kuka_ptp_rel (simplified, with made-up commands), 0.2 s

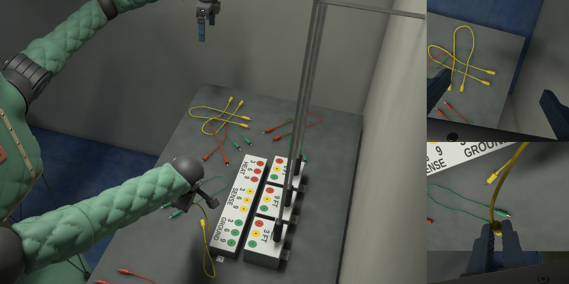R joints 116 29 -117 106 -55 56 68, 703 38 162, -12 34 -93, -12 -94 -33, 11. L joints -32 87 59 105 94 -116 14, 538 720 303, 0 0 -100, 0 100 0, 110. Torso joints 509. Base. Camera 1032 -835 1249, -21 71 -68, 95 30 1

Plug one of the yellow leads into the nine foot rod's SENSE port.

R: PTP_REL {A1 1.58, A2 -2.34, A3 -0.71, A4 -0.12, A5 -6.26, A6 -3.89, A7 0.80}
R: GRIP(0.0)
L: PTP_REL {A1 -0.01, A2 0.05, A3 -0.01, A4 -0.01, A5 0.02, A6 0.01, A7 0.02}
